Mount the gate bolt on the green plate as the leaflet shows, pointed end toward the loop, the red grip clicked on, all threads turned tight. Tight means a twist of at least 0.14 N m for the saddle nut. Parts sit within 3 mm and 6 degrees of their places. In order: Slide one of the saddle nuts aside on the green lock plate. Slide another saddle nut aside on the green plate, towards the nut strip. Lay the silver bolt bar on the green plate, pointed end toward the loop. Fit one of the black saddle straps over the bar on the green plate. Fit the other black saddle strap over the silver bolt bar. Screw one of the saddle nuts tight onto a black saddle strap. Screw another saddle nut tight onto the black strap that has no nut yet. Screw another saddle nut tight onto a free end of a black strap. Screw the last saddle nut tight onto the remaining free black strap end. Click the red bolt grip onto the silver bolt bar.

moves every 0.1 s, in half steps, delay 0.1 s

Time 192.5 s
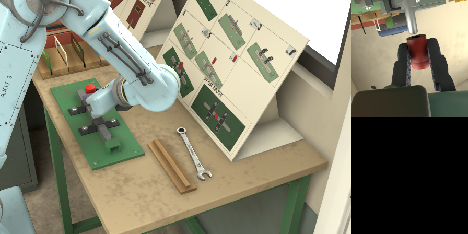C536 R458667498424542550445500417021e447584449

R499510503e502506514
R500506500
R500502500
hold
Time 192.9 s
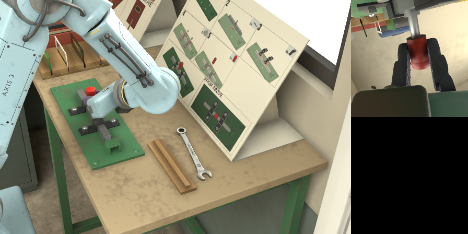C536 R458669499424542550445500417021e448585452

hold
R500514500
R500528500501500502500
R500530500
R500522500
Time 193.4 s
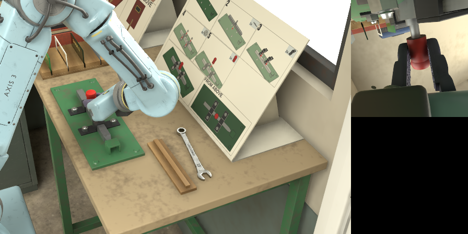C536 R458672499424542550445500417021e450587453

R500516500
R502516499
R500518500
R500516500
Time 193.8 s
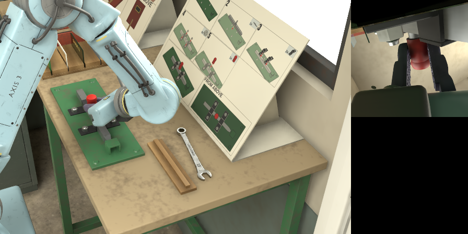C536 R458674499424540551444499417021e452588455

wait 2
R500508500
R502500499
R502498499
hold
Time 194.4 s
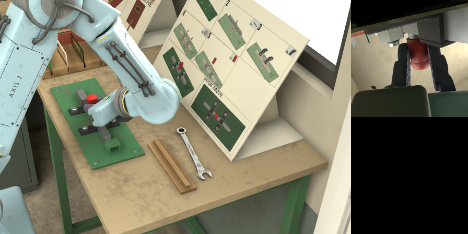C536 R458674499424540550445499417021e451588454

hold
R503498501499500498512
R504498505
hold
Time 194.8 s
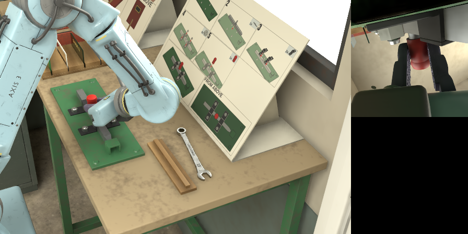C536 R458674499424541550445500417021e451588454

hold
hold
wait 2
R504478498
R505450496
